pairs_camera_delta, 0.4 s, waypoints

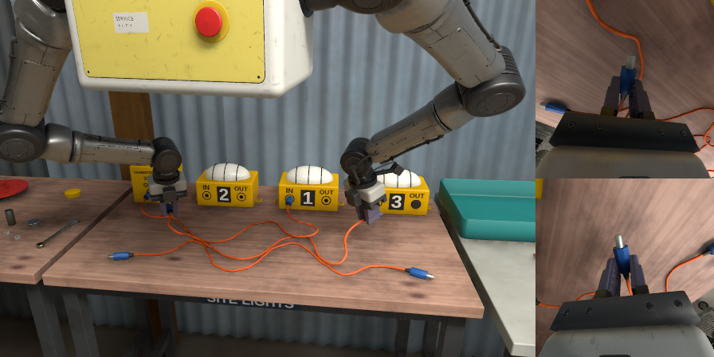R 258 94 1117, 25 84 49, 53 30 -79, 18. L -273 82 1203, -7 82 57, 94 -14 32, 18. Base. Camera 589, -2 -93 -37

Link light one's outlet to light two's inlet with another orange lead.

R: position x=-58 y=-7 z=+45 rotation rx=+0.2 ry=-26.4 rz=-10.8 grip=-18 | L: position x=+48 y=-6 z=+40 rotation rx=+0.6 ry=+18.7 rz=+7.4 grip=-18 | base forward=+0 left=+0 turn_left=+0.0
